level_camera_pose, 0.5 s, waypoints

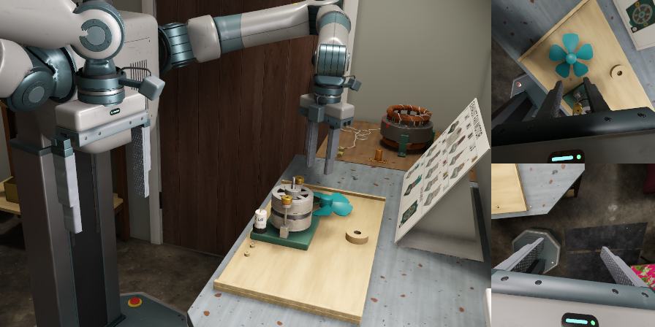R -192 372 702, 0 100 0, -54 0 -84, 128. L 200 494 1175, -1 100 1, 68 1 -73, 47. Base. Camera 635, 1 39 92, 100 -4 0
R452593425500600500446500416128 L550624544499600501568501427047 B500500500

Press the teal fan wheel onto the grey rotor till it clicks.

R452593426500600500446499416128 L558643552499600500567501426047
